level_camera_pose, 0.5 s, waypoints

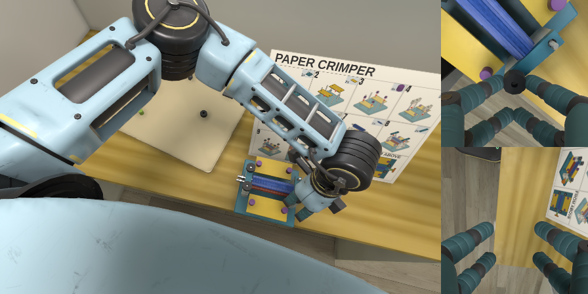R 410 297 80, 0 100 0, 9 0 100, 40, tips 19 -28 131, 19 28 131, -19 28 131, -19 -28 132. L 194 505 106, 4 100 -7, 87 1 50, 17, tips 19 16 130, 19 -17 130, -19 -7 127, -19 6 127. Base. Head 19 63. Camera 603, 0 89 45, 100 0 0
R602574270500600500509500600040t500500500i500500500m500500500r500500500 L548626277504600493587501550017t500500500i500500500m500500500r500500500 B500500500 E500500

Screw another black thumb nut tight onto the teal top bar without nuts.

L543626277494600494574500433002t500490497i500514495m500503499r500497499
